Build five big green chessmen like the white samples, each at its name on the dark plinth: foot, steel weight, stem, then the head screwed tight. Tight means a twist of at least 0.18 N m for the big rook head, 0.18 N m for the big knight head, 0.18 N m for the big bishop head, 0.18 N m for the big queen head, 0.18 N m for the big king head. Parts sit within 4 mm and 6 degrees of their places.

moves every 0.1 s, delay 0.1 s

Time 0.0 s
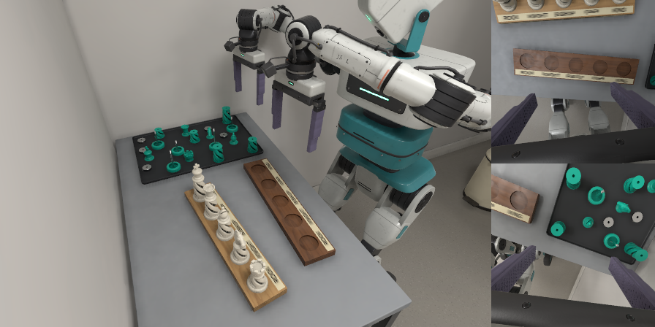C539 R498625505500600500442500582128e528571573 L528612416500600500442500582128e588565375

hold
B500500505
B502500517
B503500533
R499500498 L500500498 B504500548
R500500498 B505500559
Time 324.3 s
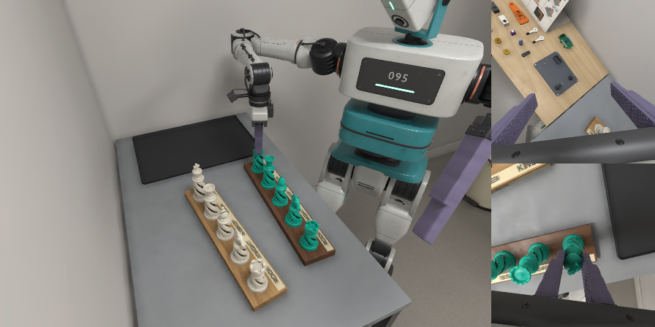C539 R506651457500600500511500599029e493583531 L562575297458582461409460513128e648551359

R500504500500557500500
R500502500500546500500
R500500500500532500500
R500500500500517500500
hold
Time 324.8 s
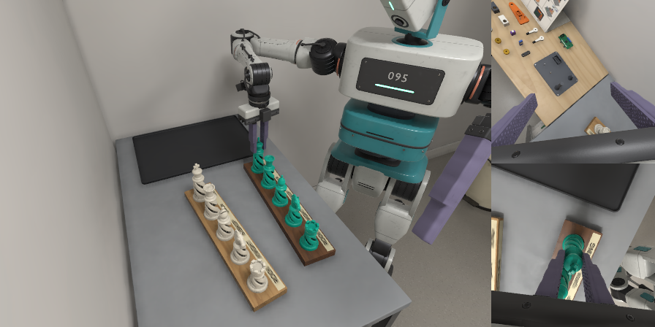C539 R506651457500600500585500552029e492583530 L562575297458582461409460513128e648551359

hold
R500500500500501500515
R500500500500501500510
hold
hold
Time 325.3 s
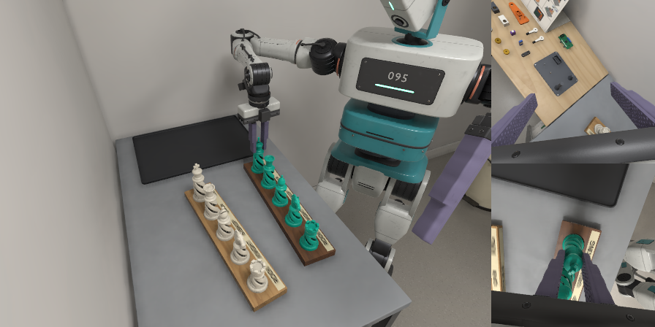C539 R506651457500600500588500547029e492583530 L562575297458582461409460513128e648551359

hold
hold
R500500500500495500500
R500500500500475500500
R500500500500454500500
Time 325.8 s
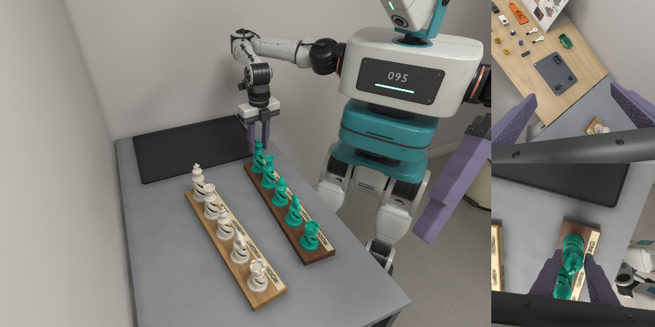C539 R506650457500600500587500550039e492583530 L562575297458582461409460513128e648551359

R500500500500444500500
R500500500500442500500
R500501501500442500500
R500501501500442500500
R500500500500442500500
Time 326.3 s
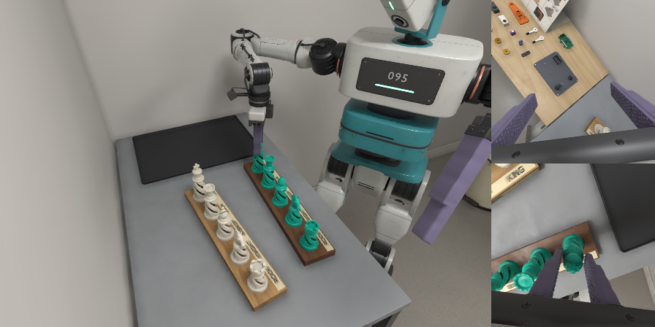C539 R506651457500600500504500600039e493583531 L562575297458582461409460513128e648551359

R500499500500442500500
R500500500500442500500
R500500500500442500500
R500500500500441501500
R500500500500441501500
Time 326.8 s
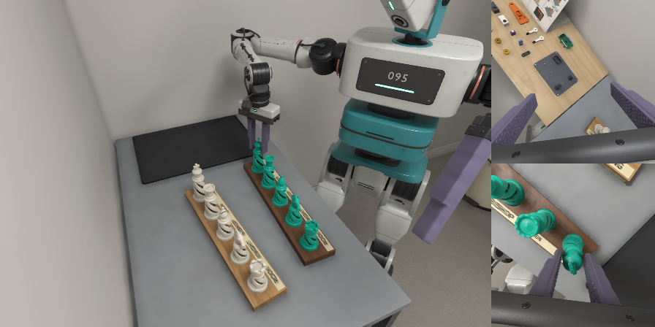C539 R506650457500600500412501548039e493583531 L562575297458582461409460513128e648551359

R500500500500442500500
R500500500500442500500
R500500500500442500500
R500500500500442501500
R500501500500442501500
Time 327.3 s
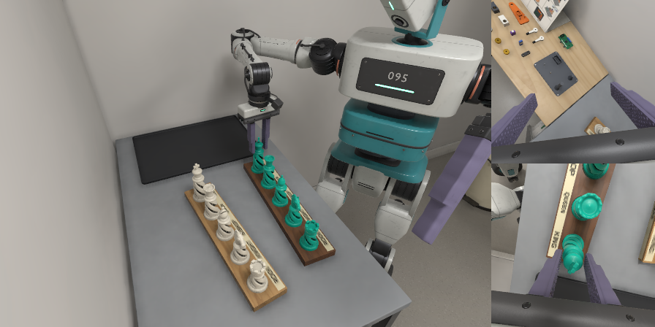C539 R506650457500600500419500442039e493583531 L562575297458582461409460513128e648551359

R500500500500442500500
R500500500500442500500
R500500500500442500500
R500500500500442500500
R500500500500442500500
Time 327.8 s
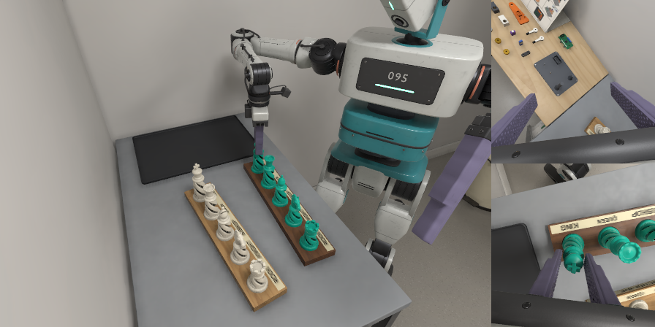C539 R506651457500600500516500401039e492583531 L562575297458582461409460513128e648551359

R500500500500442500500
R500500500500442500500
R500500500500442500500
R500500500499446500500
R500500500499466500500
